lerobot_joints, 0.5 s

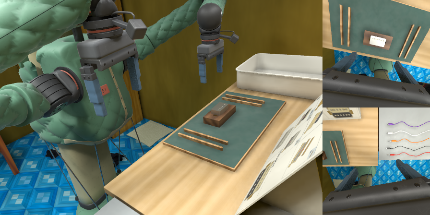R joints 130 70 -97 118 -63 110 -128, 560 -400 329, 0 0 -100, 0 -100 0, 110. L joints 121 42 -102 123 114 -86 64, 592 99 194, 0 0 -100, -22 -98 0, 110. Torso joints 467. Camera 866 -745 515, -47 76 -45, 88 46 -13
{"right_j1.pos": 130.4, "right_j2.pos": 70.4, "right_j3.pos": -97.3, "right_j4.pos": 117.9, "right_j5.pos": -63.0, "right_j6.pos": 110.2, "right_j7.pos": -128.4, "right_grip.pos": 100, "left_j1.pos": 120.7, "left_j2.pos": 42.2, "left_j3.pos": -101.9, "left_j4.pos": 122.6, "left_j5.pos": 113.5, "left_j6.pos": -86.0, "left_j7.pos": 64.3, "left_grip.pos": 100, "t1.pos": 466.8}

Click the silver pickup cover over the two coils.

{"done": true}
